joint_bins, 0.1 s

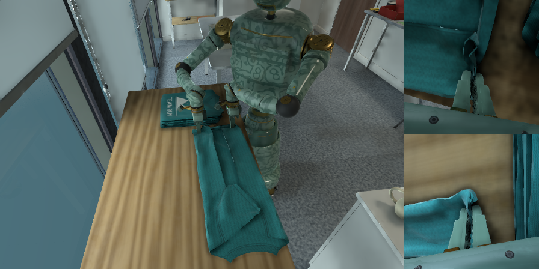R joints 53 34 -63 103 87 -107 -42, 463 -146 816, 9 9 -99, -72 -69 -12, 5. L joints 73 5 -101 106 95 -111 94, 327 -24 817, 9 9 -99, -72 -68 -13, 5. Torso joints 317. Base. Camera 1151 442 1617, -57 -47 -68, -60 80 -4

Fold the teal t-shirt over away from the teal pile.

129 128 128 127 129 127 128 0 128 128 128 128 128 128 128 16 128 128 128 128
